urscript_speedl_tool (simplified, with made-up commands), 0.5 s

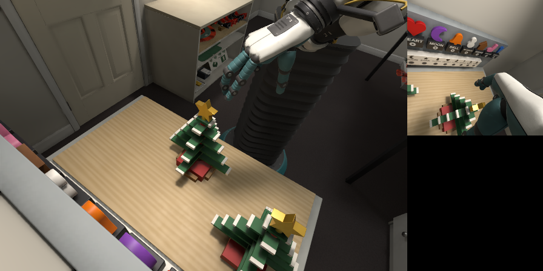R 131 240 328, 0 100 1, -97 0 -23, 96, tips 15 -12 123, 24 105 124, 6 106 125, -10 41 66, -21 39 60. Base. Camera 637, 8 77 64, 99 -11 0

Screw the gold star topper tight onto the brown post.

speedl(in_tool([0.009, -0.007, -0.004, 0.00, 0.00, 0.00]), a=5)
rq_move(0)
set_thumb([0.000, 0.000, 0.000])
set_index([0.000, 0.000, 0.000])
set_middle([0.000, 0.000, 0.000])
set_ring([0.000, 0.000, 0.000])
set_little([0.000, 0.000, 0.000])
set_base([0.000, 0.000, 0.000])
